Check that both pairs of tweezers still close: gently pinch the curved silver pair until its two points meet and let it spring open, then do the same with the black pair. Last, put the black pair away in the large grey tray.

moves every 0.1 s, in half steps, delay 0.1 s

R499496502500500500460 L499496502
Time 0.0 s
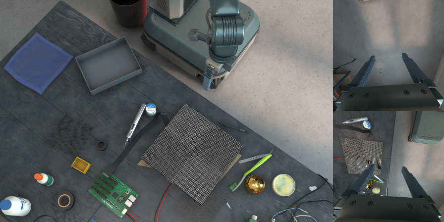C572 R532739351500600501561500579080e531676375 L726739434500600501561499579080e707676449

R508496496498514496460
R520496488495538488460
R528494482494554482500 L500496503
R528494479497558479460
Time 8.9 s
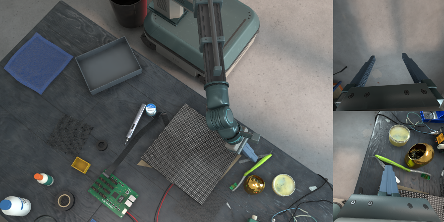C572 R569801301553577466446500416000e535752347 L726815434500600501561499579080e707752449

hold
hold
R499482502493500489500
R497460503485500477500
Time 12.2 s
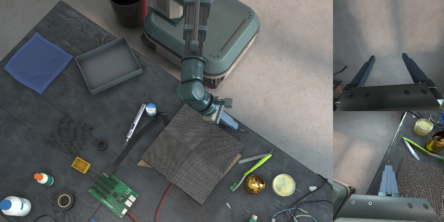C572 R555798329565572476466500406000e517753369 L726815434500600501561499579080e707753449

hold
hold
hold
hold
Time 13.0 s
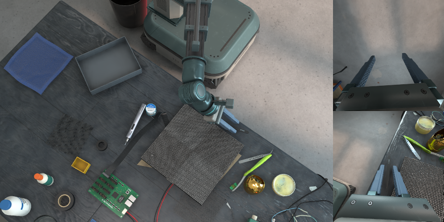C572 R555800329561576478466500406024e519752368 L726815434500600501561499579080e707752449

R499508502502500507500
hold
R499500502
R499500502500500500476
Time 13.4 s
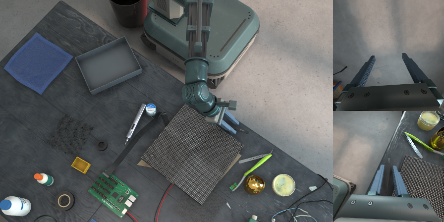C572 R555802329559578479466500406024e520752367 L726815434500600501561499579080e707752449

hold
hold
hold
hold
hold
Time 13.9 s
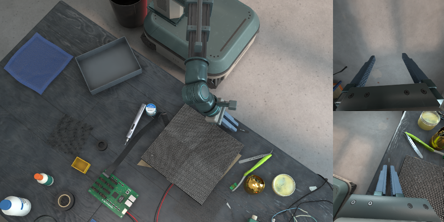C572 R555802330559578479466500406008e520752367 L726815434500600501561499579080e707752449

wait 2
R500494500 L499494502
R500482500e501484498 L499480502e500484500
R499462502500500500500e500466500 L499462502e500466500
R499448502e497456500 L500448503e500456500
R499442502e497452500 L500444503e500452500
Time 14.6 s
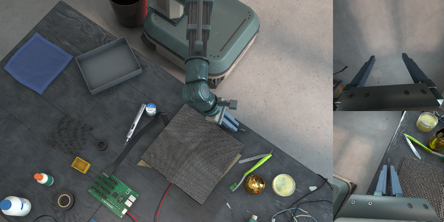C572 R555797329559578479466500406008e520746367 L726811434500600501561499579080e707746449

R500448503e500454500 L500446500e500454500
R500458503e503460500 L500456500e500460500
R500476503e501478498 L499476502e500478500
hold
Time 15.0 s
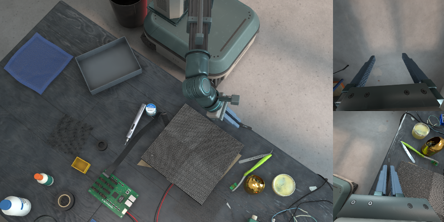C572 R555788329559578479466500406008e520738367 L726801434500600501561499579080e707738449

hold
hold
R499496502
R497496500
R473496501500508500500
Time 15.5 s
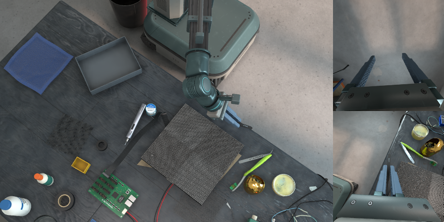C572 R555788329559578479466500406008e520739367 L726802434500600501561499579080e707739449

R442494501498518499500
R412490502498526496500
R397486505497532495500
R389486508495534493500
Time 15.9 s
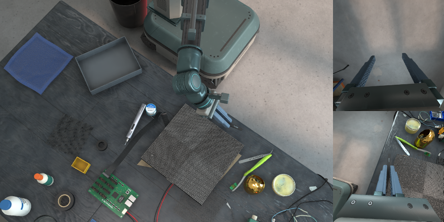C572 R542787329557577470453500412008e508739374 L726802434500600501561499579080e707739449

R388486513495534493500
R386486517497536495500
R385488521495536496500
R389490527496536499500
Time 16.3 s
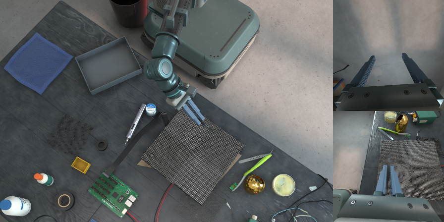C572 R521785331552573456435501424008e496739383 L726802434500600501561499579080e707739449

R391492531497536500500
R391494536498538499500
R391498539500538500500
R392500545502538501500
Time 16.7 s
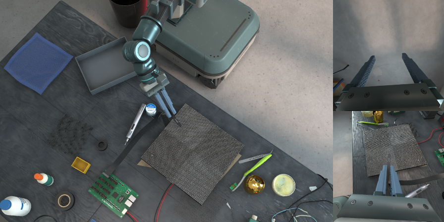C572 R498783338539571442417500444008e485739396 L726801434500600501561499579080e707739449

R394504549503538503500
R397506554506538502500
R399506559506538502500
R402506561506538502500
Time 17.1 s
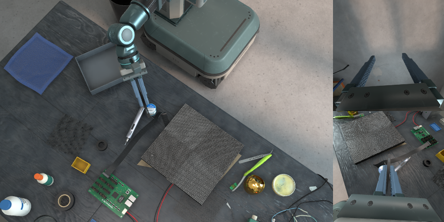C572 R475784348521573435405500469008e476739408 L726801434500600501561499579080e707739449

R403508565506538502500
R408508569507538501500
R413506573507538501500
R417506577506538500500
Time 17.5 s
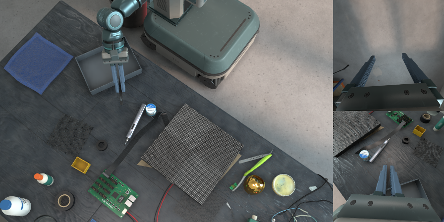C572 R455786361503576435400500496008e470739420 L726801434500600501561499579080e707739449

R420504579504538501500
R431502573504534501500
R444500563502528501500
R467498540500518500500
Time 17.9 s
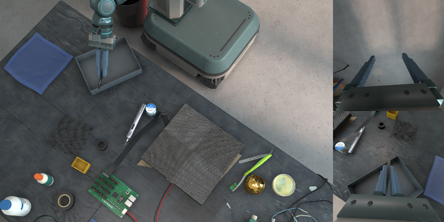C572 R439788377486578439403500523008e467739431 L726801434500600501561499579080e707739449

R487498515
hold
hold
hold
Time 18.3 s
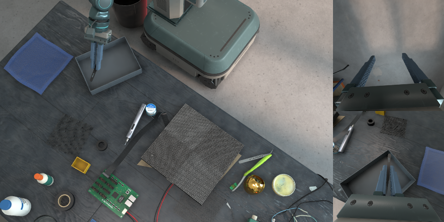C572 R434788382481578440405500531008e466739434 L726801434500600501561499579080e707739449

hold
hold
hold
R500498500
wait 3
R502502501 L502500501
R502512501e501514498 L502512501e500514500
R500530500500500500500e501530498 L499530502e500530500
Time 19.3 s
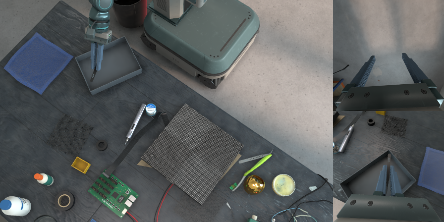C572 R435788381481578440405500530008e466739433 L726802434500600501561499579080e707739449

R499544502e500542497 L499544502e499542502
R499550502e500546497 L500548500e500546500
R500546503e500546500 L500546500e500546500
R502534501e502536501 L499534502e500536500
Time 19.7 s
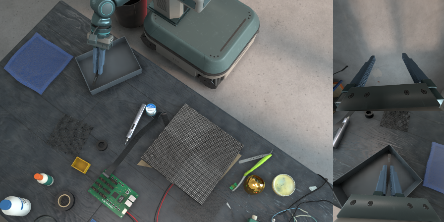C572 R434797381481578441405500531008e466747433 L726811434500600501561499579080e707747449

R499516502e502518501 L499516502e499518502
R499500502
hold
hold
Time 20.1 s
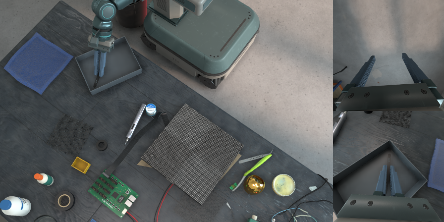C572 R435801381481578440405500530008e466752433 L726815434500600501561499579080e707752449

hold
R500498500500500500530
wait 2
R500498503
hold
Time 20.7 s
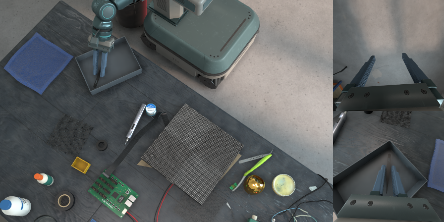C572 R435801381481578440405500531031e466752433 L726815434500600501561499579080e707752449

hold
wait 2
R500494500 L502494501
R500484500e500486500 L502484501e500486500
R499468502e500470500 L500468503e500470500
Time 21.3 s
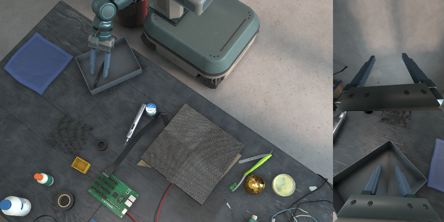C572 R435800381481578440405500530038e466751433 L726814434500600501561499579080e707751449

R499452502e500460503 L499452502e499460502
R500440503e503454505 L499440502e500454500
R500440503e503454505 L500438500e500454500
R499444502e502454504 L500438500e500454500
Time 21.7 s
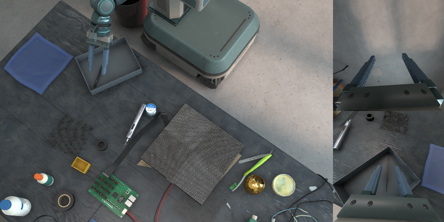C572 R435792381481577440405500531038e466744434 L726806434500600501561499579080e707744449

R500446500e500454500 L500440500e500454500
R500446500e500454500 L499440502e499454502
R499454502e500456497 L500448503e499456502
R499468502e497464495 L500462503e500464500
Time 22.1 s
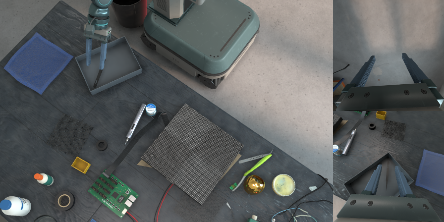C572 R435782381481577439405500530038e466734434 L726796434500600501561499579080e707734449

hold
hold
hold
hold
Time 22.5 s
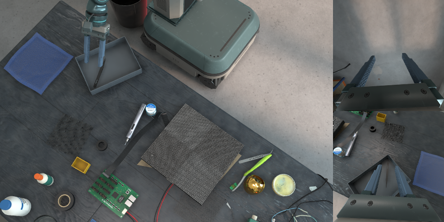C572 R435778381481578441405500530038e466729433 L726792434500600501561499579080e707729449

hold
hold
hold
hold
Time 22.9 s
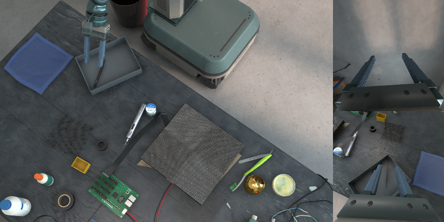C572 R435778381481578441405500530038e466729433 L726792434500600501561499579080e707729449

hold
hold
hold
hold
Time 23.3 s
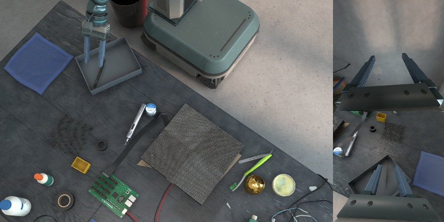C572 R435778381481578441405500530038e466729433 L726792434500600501561499579080e707729449

done
